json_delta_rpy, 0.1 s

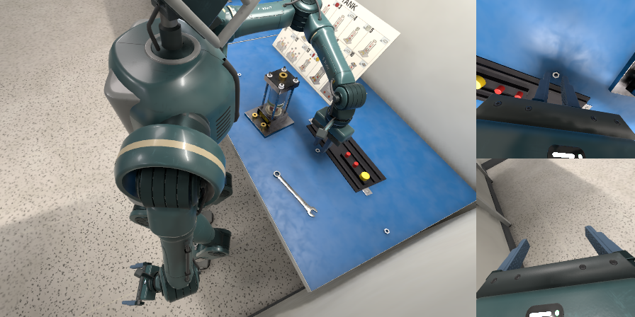R -183 -311 478, -82 -1 -57, -1 100 0, 110. L 445 55 935, 1 -1 -100, -58 81 -1, 22. Base. Camera 134 -428 1568, 6 55 -84, 100 2 9

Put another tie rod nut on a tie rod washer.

{"left": {"position": {"x": -0.3, "y": 0.4, "z": -3.5}}}
